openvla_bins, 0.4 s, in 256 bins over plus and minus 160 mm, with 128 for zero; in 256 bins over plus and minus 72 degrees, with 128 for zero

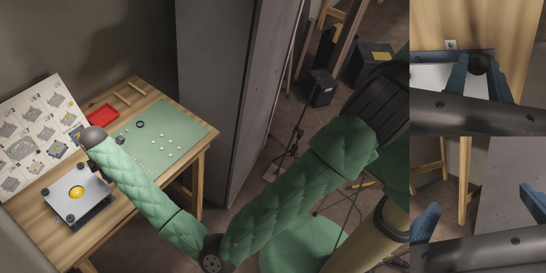R 513 122 1575, -98 -6 20, 12 -94 32, 110. L -342 141 1188, -2 63 78, 56 65 -51, 27. Base. Camera 1983, 3 -63 -78

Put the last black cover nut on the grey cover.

128 128 128 128 128 128 255 117 156 111 129 114 111 1 128 128 128
